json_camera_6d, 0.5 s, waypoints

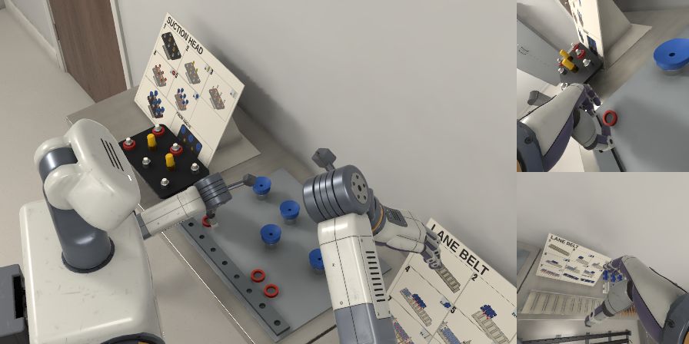R 207 138 1171, 3 71 70, 96 -22 18, 96, tips 15 -12 123, 21 106 124, 4 106 125, -13 107 122, -28 104 102. L -131 112 1915, 2 71 71, 43 63 -65, 27, tips 16 -18 106, 16 -76 107, 6 -43 74, -10 -40 66, -21 -39 60. Base. Camera 1445, -3 -71 -70
{"right": {"position": [0.207, 0.138, 1.171], "rotation": [-0.279, -0.668, 0.690, 0.960, -0.216, 0.178], "gripper": 0.096, "thumb": [0.015, -0.012, 0.123], "index": [0.021, 0.106, 0.124], "middle": [0.004, 0.106, 0.125], "ring": [-0.013, 0.107, 0.122], "little": [-0.028, 0.104, 0.102]}, "left": {"position": [-0.131, 0.112, 1.915], "rotation": [0.901, -0.321, 0.291, 0.432, 0.628, -0.647], "gripper": 0.027, "thumb": [0.016, -0.018, 0.106], "index": [0.016, -0.076, 0.107], "middle": [0.006, -0.043, 0.074], "ring": [-0.010, -0.040, 0.066], "little": [-0.021, -0.039, 0.060]}, "base": [0.000, 0.000, 0.000]}

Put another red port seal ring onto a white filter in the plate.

{"right": {"position": [0.207, 0.138, 1.171], "rotation": [-0.278, -0.668, 0.690, 0.960, -0.216, 0.178], "gripper": 0.096, "thumb": [0.015, -0.012, 0.123], "index": [0.021, 0.106, 0.124], "middle": [0.004, 0.106, 0.125], "ring": [-0.013, 0.107, 0.122], "little": [-0.028, 0.104, 0.102]}, "left": {"position": [-0.129, 0.131, 1.931], "rotation": [0.902, -0.317, 0.293, 0.431, 0.623, -0.653], "gripper": 0.020, "thumb": [0.017, -0.024, 0.107], "index": [0.017, -0.072, 0.108], "middle": [0.006, -0.044, 0.074], "ring": [-0.010, -0.040, 0.066], "little": [-0.021, -0.039, 0.060]}, "base": [0.000, 0.000, 0.000]}
